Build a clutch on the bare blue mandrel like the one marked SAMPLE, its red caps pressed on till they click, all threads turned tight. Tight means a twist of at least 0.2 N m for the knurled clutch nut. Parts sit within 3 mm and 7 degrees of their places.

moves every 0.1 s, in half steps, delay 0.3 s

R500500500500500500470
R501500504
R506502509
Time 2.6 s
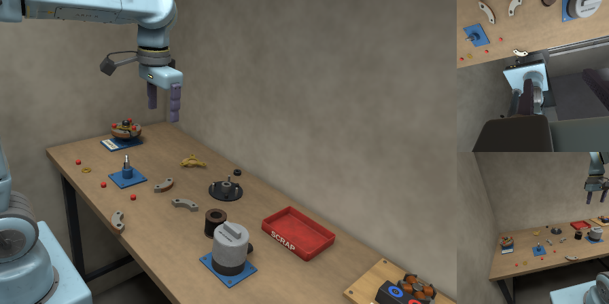C527 R466573435500600500565500424072e395526395

R514504518500496500500
R522506528500494500500
R531512540500490500500
R536516548500486500500
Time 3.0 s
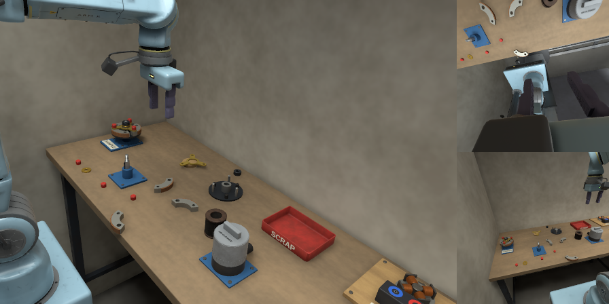C527 R467573436500600500566500425044e396526396

R545522560500484500500
R552530567500480500500
R557540574500478500500
R558546576500478500500
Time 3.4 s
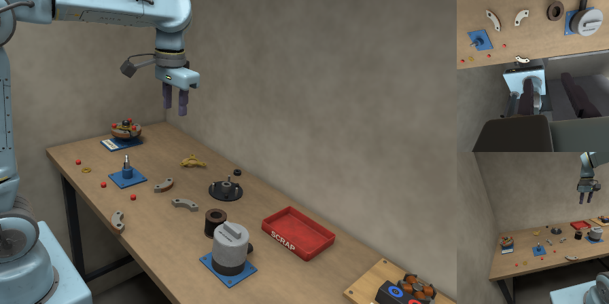C527 R475576445500600500572500431042e404526401

R555554575502478499500
R554560571502478499500
R550564566500478500500
R548572563500478500500
